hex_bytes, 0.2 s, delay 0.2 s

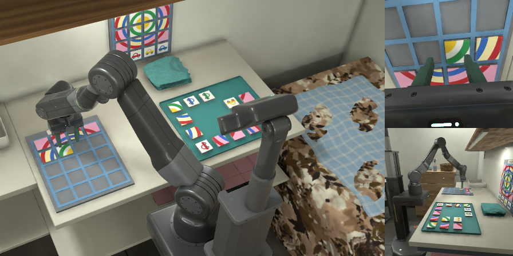R -341 1414 1208, 0 100 0, -88 -1 -47, 53. Base. Camera 1473, 5 74 68, 100 -7 0

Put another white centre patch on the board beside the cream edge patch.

7CB5967DB80080080085C800800800
